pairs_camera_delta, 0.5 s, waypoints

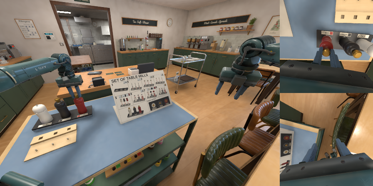R 413 5 445, 10 77 62, 83 29 -48, 62. L -386 16 568, 1 86 51, -96 15 -23, 24. Base. Camera 1310, 0 -86 -51

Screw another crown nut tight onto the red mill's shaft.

R: position x=+1 y=-1 z=+1 | L: position x=+1 y=-1 z=+0 rotation rx=+0.4 ry=+9.7 rz=+5.7 grip=+10
